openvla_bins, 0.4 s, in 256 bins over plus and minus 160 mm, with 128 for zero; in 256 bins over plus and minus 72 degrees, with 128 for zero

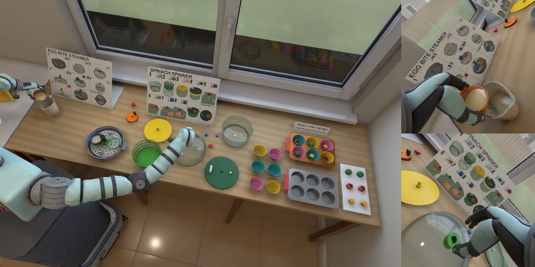R -68 26 1399, -4 51 86, 19 -84 51, 48, tips 13 9 105, 18 70 106, 3 69 105. L -931 -222 1496, -3 51 86, -66 63 -40, 59, tips 13 -7 105, 17 -82 107, 4 -76 105. Base. Camera 1354, 3 -51 -86

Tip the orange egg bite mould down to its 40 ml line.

128 128 128 128 128 128 151 128 128 128 128 128 128 128 128 128 128 128 128 128 128 128 139 127 128 128 127 129 128 128 128 128 128 128 128
